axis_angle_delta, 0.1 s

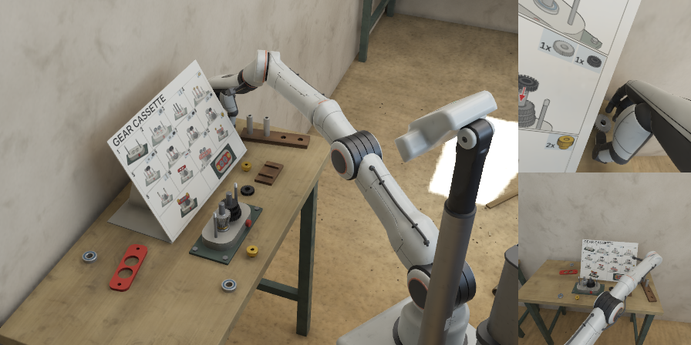R 950 34 15, 10 17 -98, 97 19 14, 31, tips 22 30 158, 23 103 159, 9 62 105, -14 57 93, -31 56 84. Base. Camera -624 947 1246, 65 -44 -62, -57 -82 -1

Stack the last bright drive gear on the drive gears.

position: 0.0 0.1 -0.3; gripper: 3.1; thumb: 0.0 0.0 0.0; index: 0.0 0.0 0.0; middle: 0.0 0.0 0.0; ring: 0.0 0.0 0.0; little: 0.0 0.0 0.0
base: 0.0 0.0 0.0
